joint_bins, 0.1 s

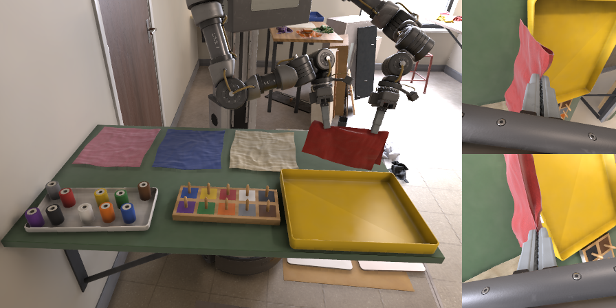R joints 24 2 -60 105 -19 -108 30, 440 2 176, 47 -12 -88, 63 -66 42, 2. L joints 57 29 -70 90 -65 -22 -3, 550 107 178, 18 -40 -90, 63 -65 42, 2. Torso joints 945. Base. Camera 1025 -773 664, -69 46 -55, 55 84 1

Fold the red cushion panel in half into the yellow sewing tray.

128 128 128 128 128 128 128 1 128 128 128 127 128 128 128 0 128 131 128 125
